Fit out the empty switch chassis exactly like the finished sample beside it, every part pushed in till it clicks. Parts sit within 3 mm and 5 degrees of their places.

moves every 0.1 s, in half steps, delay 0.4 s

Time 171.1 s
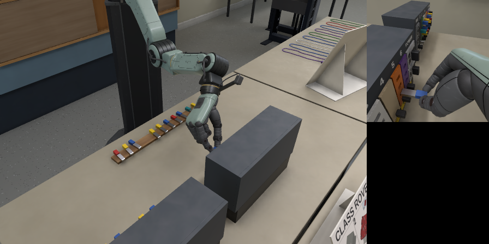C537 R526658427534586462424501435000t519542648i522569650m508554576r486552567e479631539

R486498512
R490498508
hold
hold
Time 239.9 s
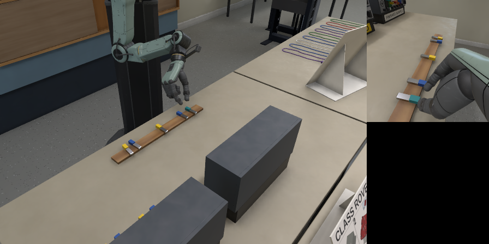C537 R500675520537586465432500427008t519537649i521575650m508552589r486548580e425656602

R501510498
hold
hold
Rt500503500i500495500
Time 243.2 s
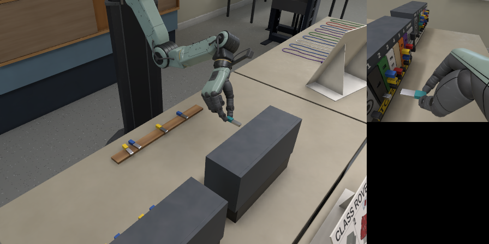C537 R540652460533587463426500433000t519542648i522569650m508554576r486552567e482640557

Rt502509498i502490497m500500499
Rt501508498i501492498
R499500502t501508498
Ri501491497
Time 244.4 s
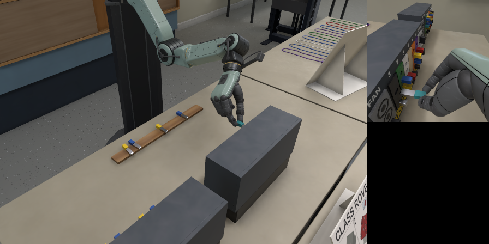C537 R546652454534586462425501434001t520541649i521569651m508554575r486552567e487635552

R505500496
hold
hold
hold
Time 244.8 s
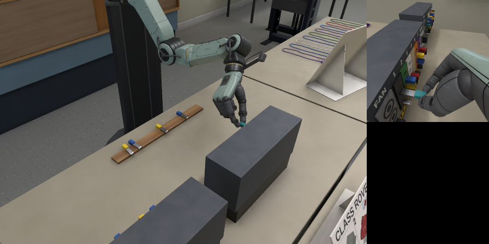C537 R548652453536585461424502434001t520541649i521569651m508554575r486552567e488634552

R506500494t502514496i502487496m500500501r500499501
R513500487t503518494i503483494
R517500484i503482493
R515498486t502519494i503481493r500500499
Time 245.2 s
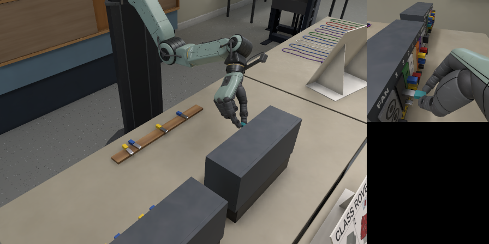C537 R549652452536585461424502434001t520541649i521569651m508554575r486552567e488633551

R517498487t503518494
R518500485
R517500487t505522492i504477491
R513500489t505526491i505473489
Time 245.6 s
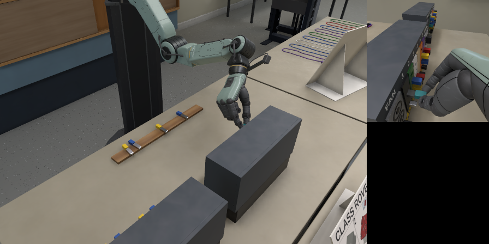C537 R551652450535585461424502435000t519542648i521569651m508554576r486551568e490631550

R511500490t506529488i506470486
R510498492t507532486i507466484
Rt507535484i507463481
Rt508537483i508461480
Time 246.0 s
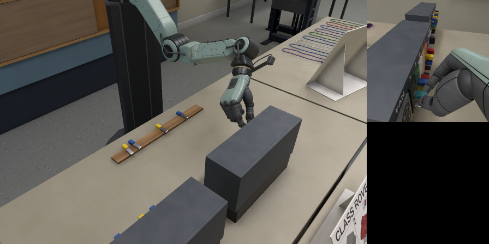C537 R554652447535585461424502435000t518543648i521569651m508554576r486551567e493628547

R508500495
hold
hold
R501502498500500500500
hold
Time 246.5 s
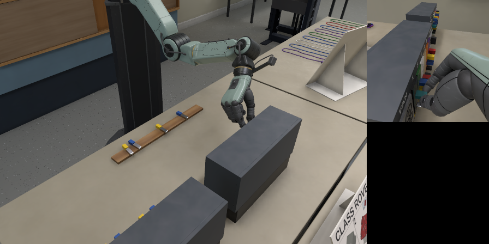C537 R555652447535585461424502435000t518544648i521569651m508554576r486551567e493627547

hold
hold
R500500500
hold
hold
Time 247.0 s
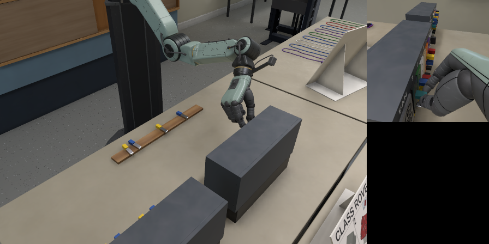C537 R554652447535585461424501435000t518543648i521569651m508554576r486551567e493627547

hold
R500500500
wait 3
Rt506530487i506469485
Rt502512496i502488496
Rt500499500i500501500
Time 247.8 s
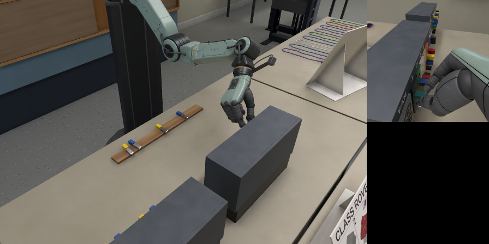C537 R554652447535585461424502435000t519543648i522569651m508554576r486551567e493627547

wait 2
Rt501500500i500500499
Rt500498500i499502500
Rt501494499i499506499m500500502r500499503
Rt501494500m500501505r500499506
Rt501497500i499506499m500500506r500499506
R495500501t500501500i499506500m500496507r500499507
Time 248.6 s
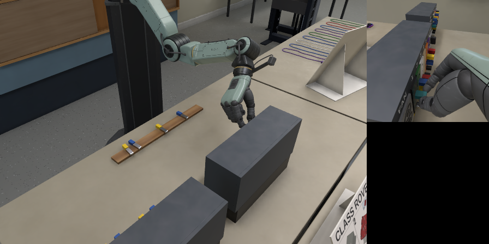C537 R554652447535585461424502435003t519540649i521571651m508554576r486551567e493627547

R470502519t500502500i499505501m500497506r500499506
R441508539i499505501m499500506r500499505
R422514548502498501500i500501501
R415520547502498504500i500498500m500501502
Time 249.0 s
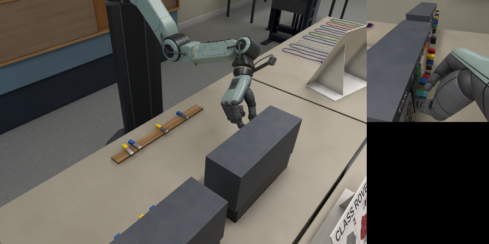C537 R555652447535585461424502435010t519535648i521574649m508554582r486550573e493627547

R412524545504498505500i500496500m500500501
R410526544m500500501
R410524544502500504500
R410524544504500505500
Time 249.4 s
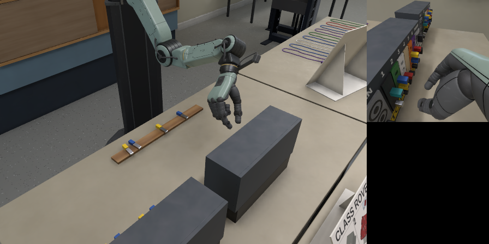C537 R541654455535586462425501434010t519537648i521579650m508552588r486549579e485636553

R412524545504498505500
R412524545504498505500
R410524544
R410524544502500504500
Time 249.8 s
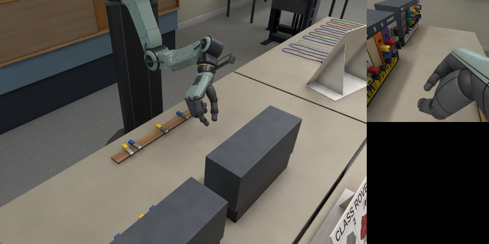C537 R522659465533587464425501434008t519537648i521576650m508552589r486549579e471647563

R412526545504498505500
R413526543504498505500
R413526543502500504500
R413526543502500504500
